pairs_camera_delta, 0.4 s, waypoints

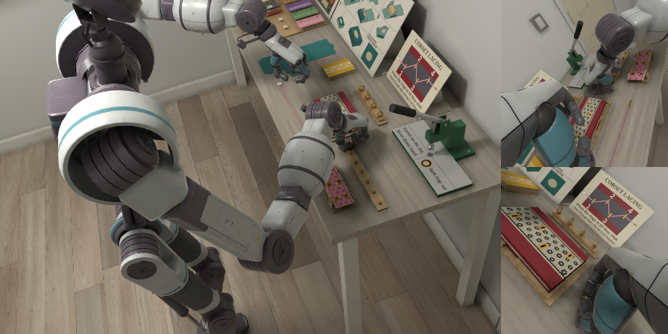R 335 -70 1774, 18 67 72, 82 -50 27, 0, tips 24 44 133, 27 71 135, 9 54 88. L 138 -283 1783, 17 67 72, -90 -20 40, 11, tips 24 -36 134, 26 -80 135, 9 -55 92. Base. Camera 1293, -17 -67 -72

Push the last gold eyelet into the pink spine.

R: position x=+3 y=-3 z=-4 rotation rx=+0.3 ry=+1.1 rz=+1.2 thumb thumb_x=+0 thumb_y=+2 thumb_z=-1 index index_x=+1 index_y=-4 index_z=-1 middle middle_x=+0 middle_y=+0 middle_z=-6 | L: position x=+0 y=+0 z=+0 grip=+1 thumb thumb_x=+0 thumb_y=+0 thumb_z=+0 index index_x=+0 index_y=+0 index_z=+0 middle middle_x=+0 middle_y=+0 middle_z=+0 | base forward=+0 left=+0 turn_left=+0.0
